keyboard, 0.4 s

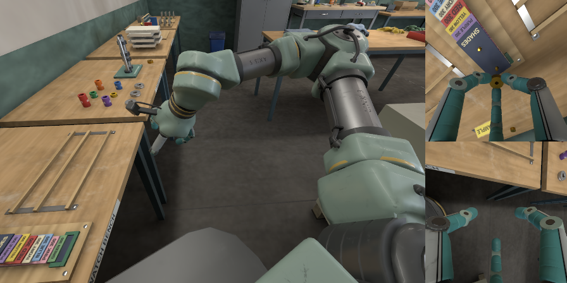R -133 326 375, -46 84 30, 35 -13 93, 72, tips 0 -44 146, 38 22 147, -38 22 146. L -530 376 138, 0 100 0, -8 0 -100, 20, tips 0 18 146, 15 -9 145, -17 -9 145. Base. Camera 466, 0 67 75, 100 0 0

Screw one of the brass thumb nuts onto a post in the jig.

L> d7 f15 s4 x15
